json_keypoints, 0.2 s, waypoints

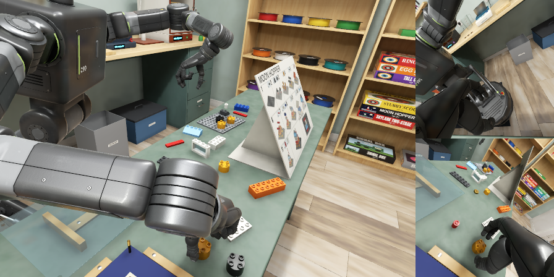R 503 -465 795, 0 0 -100, 41 91 0, 46, tips 15 16 124, 24 77 125, 6 77 125, -10 40 66, -21 39 59. L 417 199 882, 0 0 -100, 99 -16 0, 46, tips 15 -16 124, 24 -77 125, 6 -77 125, -10 -40 66, -22 -40 59. Base. Camera 492 -760 1173, 1 87 -49, 100 3 8
{"right": {"points": [503.4, -464.9, 914.9, 489.8, -495.0, 794.9, 516.8, -435.1, 794.8], "thumb": [14.9, 16.1, 124.3], "index": [23.5, 77.0, 125.4], "middle": [5.8, 76.7, 125.1], "ring": [-9.9, 40.5, 65.6], "little": [-21.5, 39.1, 59.1]}, "left": {"points": [417.8, 198.7, 1001.6, 450.0, 193.3, 881.5, 384.7, 203.9, 881.7], "thumb": [14.8, -16.2, 124.4], "index": [23.8, -77.4, 125.0], "middle": [6.1, -77.3, 125.4], "ring": [-9.9, -39.9, 65.9], "little": [-21.7, -39.6, 59.3]}, "base": [0.0, 0.0, 0.000]}

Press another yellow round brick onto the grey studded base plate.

{"right": {"points": [503.0, -465.5, 904.1, 491.0, -491.9, 784.1, 514.6, -439.5, 784.0], "thumb": [14.9, 21.1, 124.3], "index": [23.5, 72.0, 125.4], "middle": [6.8, 71.7, 125.1], "ring": [-10.0, 40.8, 65.0], "little": [-21.2, 39.2, 58.8]}, "left": {"points": [417.6, 198.5, 1001.7, 450.0, 193.1, 881.6, 384.4, 203.7, 881.8], "thumb": [14.9, -15.9, 124.4], "index": [23.7, -77.5, 125.0], "middle": [6.0, -77.8, 125.3], "little": [-21.3, -39.8, 58.6]}, "base": [-0.1, 0.1, 0.000]}
